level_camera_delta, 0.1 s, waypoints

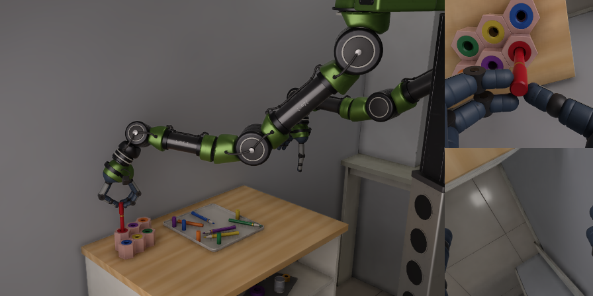R 271 631 1856, -23 95 22, -38 -30 88, 126, tips 0 -75 146, 12 73 147, -12 73 147. L -306 641 1402, 0 100 1, -93 0 -37, 5, tips 0 12 129, 12 -13 131, -12 -7 130. Base. Camera 781, 0 31 95, 100 -1 0

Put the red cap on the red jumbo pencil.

R500500500500500500500t500500500i500500500m500500500 L500500500500501501501t500501500i500499500m500500501 B500500500
